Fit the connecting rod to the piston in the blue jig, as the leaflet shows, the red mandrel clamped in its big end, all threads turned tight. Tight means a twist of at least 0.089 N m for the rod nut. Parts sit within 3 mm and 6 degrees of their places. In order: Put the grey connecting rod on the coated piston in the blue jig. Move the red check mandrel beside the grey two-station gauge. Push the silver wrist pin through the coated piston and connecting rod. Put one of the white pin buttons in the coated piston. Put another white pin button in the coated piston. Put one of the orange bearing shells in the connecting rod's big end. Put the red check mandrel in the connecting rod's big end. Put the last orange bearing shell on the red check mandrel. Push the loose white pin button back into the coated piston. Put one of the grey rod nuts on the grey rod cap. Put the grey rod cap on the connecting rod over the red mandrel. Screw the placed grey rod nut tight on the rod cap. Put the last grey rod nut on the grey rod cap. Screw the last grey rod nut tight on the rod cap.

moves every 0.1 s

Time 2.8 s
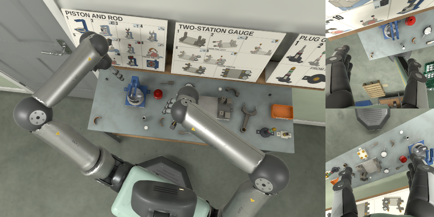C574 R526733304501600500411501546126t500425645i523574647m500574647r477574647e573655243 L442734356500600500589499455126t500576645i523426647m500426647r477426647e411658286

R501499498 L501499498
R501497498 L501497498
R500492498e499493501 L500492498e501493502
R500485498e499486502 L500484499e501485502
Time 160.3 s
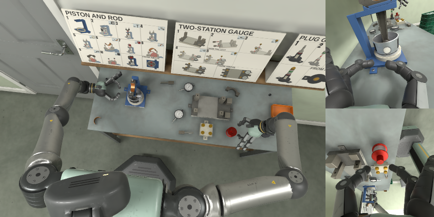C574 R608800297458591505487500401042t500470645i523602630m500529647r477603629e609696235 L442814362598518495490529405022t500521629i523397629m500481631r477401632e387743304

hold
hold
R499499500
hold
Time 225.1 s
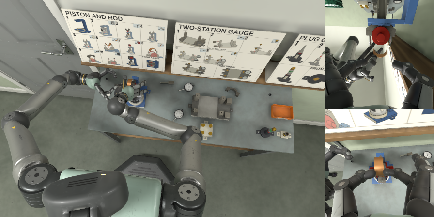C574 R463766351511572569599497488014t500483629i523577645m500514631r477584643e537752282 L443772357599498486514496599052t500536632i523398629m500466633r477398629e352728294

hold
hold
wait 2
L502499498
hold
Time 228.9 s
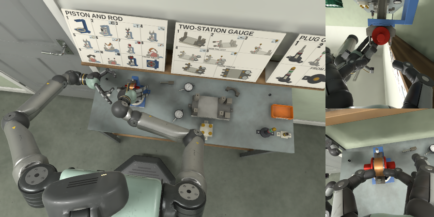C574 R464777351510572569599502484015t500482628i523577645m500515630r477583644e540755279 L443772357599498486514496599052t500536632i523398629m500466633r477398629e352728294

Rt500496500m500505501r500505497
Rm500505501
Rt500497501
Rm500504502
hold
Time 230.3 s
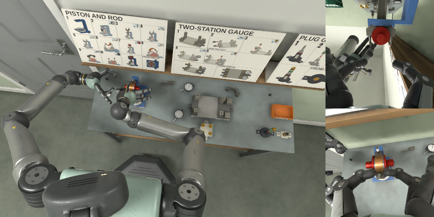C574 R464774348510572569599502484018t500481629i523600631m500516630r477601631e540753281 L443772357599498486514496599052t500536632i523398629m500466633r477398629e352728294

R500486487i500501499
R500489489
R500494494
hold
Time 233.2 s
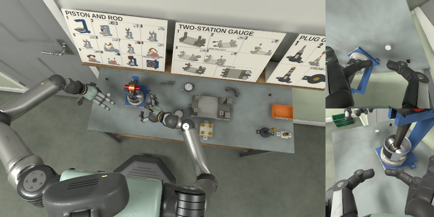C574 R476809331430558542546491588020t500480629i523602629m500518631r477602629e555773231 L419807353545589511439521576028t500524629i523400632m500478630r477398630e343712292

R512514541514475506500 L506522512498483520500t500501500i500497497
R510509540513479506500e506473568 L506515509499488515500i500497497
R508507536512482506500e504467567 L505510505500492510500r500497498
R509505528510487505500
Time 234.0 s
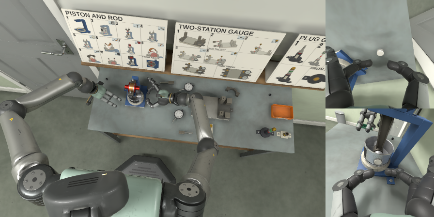C574 R482815352410539521509470595020t500480629i523602629m500518631r477602629e555758269 L420816358520597516421506561030t500525629i523400632m500477631r477399631e355715302

Lr500498498
L501501500
L502506501
L503511502500500501500
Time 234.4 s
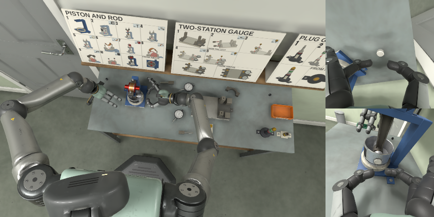C574 R482815352411540521509470595020t500480629i523602629m500518631r477602629e555758269 L421818359519597516421506561030t500525629i523400632m500477631r477399631e356716302

L503514502
L504514503
L504514502
L503513501501500500500
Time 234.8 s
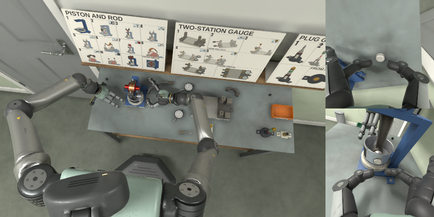C574 R482815352411540521509470595020t500480629i523602629m500518631r477602629e555758269 L423824360519597515421506561030t500525629i523400632m500477631r477399631e359719304

L502511501
L502508500
hold
hold
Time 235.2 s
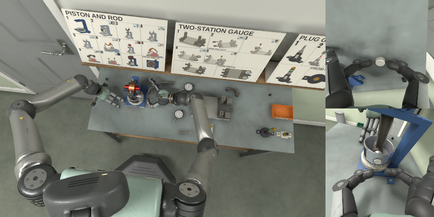C574 R482815352411540521509470595020t500480629i523602629m500518631r477602629e555758269 L423828360519597516421505561030t500525629i523400632m500477631r477399631e361721304

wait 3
L500499500
hold
hold
L500499499
hold
Lt500499500i500497497m500501500r500498498
Lt500495500m500505500
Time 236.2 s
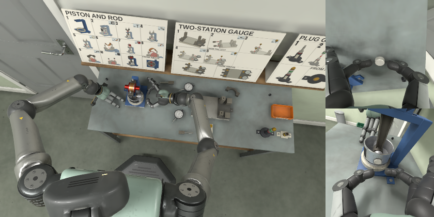C574 R482815352411540521509470595020t500480629i523602629m500518631r477602629e555758269 L423827361519597516421505561030t500525629i523400632m500477631r477399631e361721304

Lt500492500m500508500
Lt500489500m500511500r500498498
Lt500498499i500497497m500504498r500498498
Lt500494496i500499500m500512493r500501501
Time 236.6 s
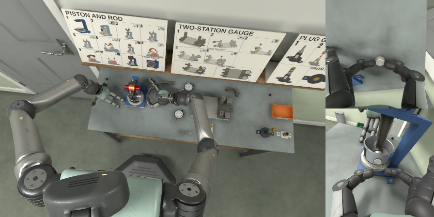C574 R482815352411540521509470595020t500480629i523602629m500518631r477602629e555758269 L423827361519597516421505561016t500518629i523401633m500484631r477400632e361721304

Lt500493494i500502501m500514490r500503502
Lt500495496i500503502m500509495r500504503
Lt500493496i500505504m500511495
Lt500492496i500507505m500512494r500505504
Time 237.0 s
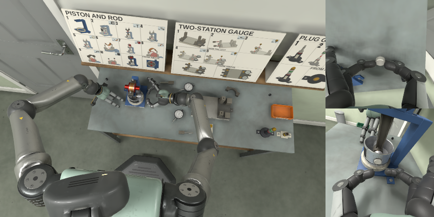C574 R482815352411540521509470595020t500480629i523602629m500518631r477602629e555758269 L423827361519597516421505561015t500518628i523404634m500485629r477404634e361721304

Lt500491496m500513494r500506504
Lt500490495m500514493
Li500505503m500515492
L500495499t500489494i500506504m500517491r500504502
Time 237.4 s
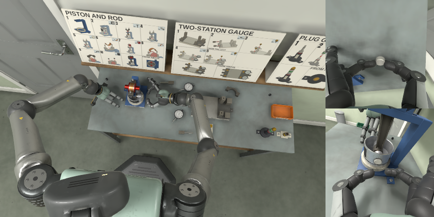C574 R482815352411540521509470595020t500480629i523602629m500518631r477602629e555758269 L423827361519597516421506561015t500517629i523408637m500485630r477410639e361721304

L500489499i500506504r500504503
L500481499t500488494i500506504m500518490r500504503
L499475497t500488493i500504502m500519489r500504502
L498476497t500487493i500503502m500520488r500502501
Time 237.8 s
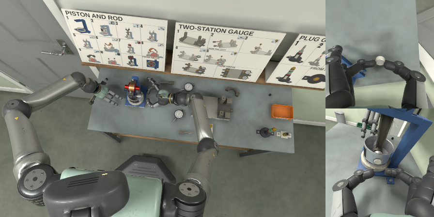C574 R482815353411540521509470595020t500480629i523602629m500518631r477602629e555758269 L423820360519597516421505561014t500517629i523414641m500485631r477414641e358718304

L498481497
L500489498t500486492i500503501m500521486r500503501
hold
Lt500485491i500503501m500523485r500504502
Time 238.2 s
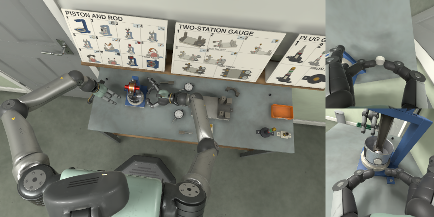C574 R482815352411540521509470595020t500480629i523602629m500518631r477602629e555758269 L422815360519597516421505561014t500517629i523418643m500485631r477418643e357716303

Lt500486491i500503502m500522485r500504502
Lt500487492i500504502m500521487
Lt500490494i500505502m500516491r500504502
L500499499500499500500t500494496i500504502m500510494r500504502
L502498499499496497500i500502501r500502501
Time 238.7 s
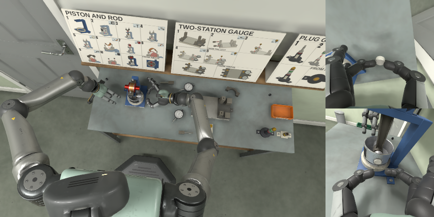C574 R482815352411540521509470595020t500480629i523602629m500518631r477602629e555758269 L422815360519597516421505561014t500517629i523422645m500485631r477422645e357716303

L504496498497491493500
L507493498495485488500m500511494
L510491498493480484500
L511491497491478482500t500492496i500499500m500512493r500499500
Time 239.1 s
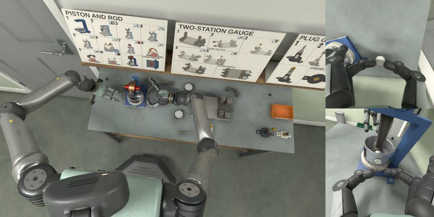C574 R482815352411540521509470595020t500480629i523602629m500518631r477602629e555758269 L425813360531594514412523542014t500517629i523423646m500485631r477423646e353717300

L512491498490477481500t500491495m500515492e491506490
L512491498488478481500t500489494m500517490
L512491498487479482500t500488493m500519488
L511492498485480482500t500486492m500521487
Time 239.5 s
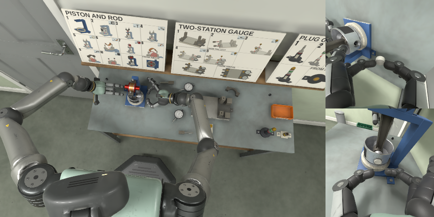C574 R482815352411540521509470595020t500480629i523602629m500518631r477602629e555758269 L431809359552585512414552505014t500517629i523422646m500485631r477422645e349720295

L512494498484481482500t500485491i500500499m500523485
L512497498483482482500
L513499498482483482500t500486491m500522485
L512502497481484483500
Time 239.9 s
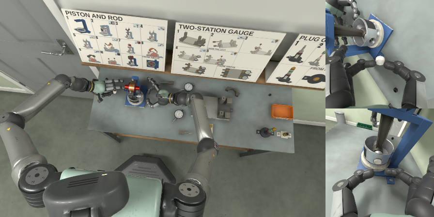C574 R482815352411540521509470595020t500480629i523602629m500518631r477602629e555758269 L436807359570571508435568466014t500517629i523423645m500485631r477422645e349726292

L512504497480484483500
L513507498478485483500m500521486
L513509498478486484500
L513510498477488484500
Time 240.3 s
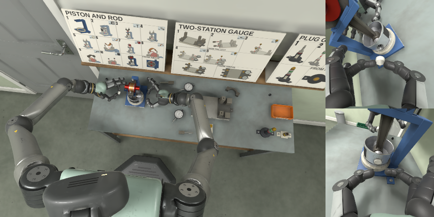C574 R482815352411540521509470595020t500480629i523602629m500518631r477602629e555758269 L441809358583556505460565436014t500517629i523422645m500485631r477422645e354735291

L513509497476489484500
L513509497475491484500
L512510497476492485500
L511508498480494488500
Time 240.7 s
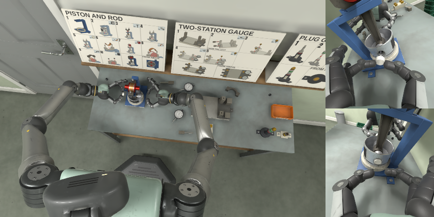C574 R482815352411540521509470595020t500480629i523602629m500518631r477602629e555758269 L446813357593536501485543411014t500517629i523422645m500485631r477422645e365744292

L508505498485496492500
L505501499491498495500
hold
hold
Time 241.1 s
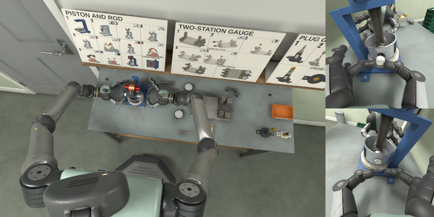C574 R482815352411540521509470595020t500480629i523602629m500518631r477602629e555758269 L450815357597525500493525403014t500517629i523422645m500485631r477422645e371746295

hold
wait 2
L500500498
hold
L501499498
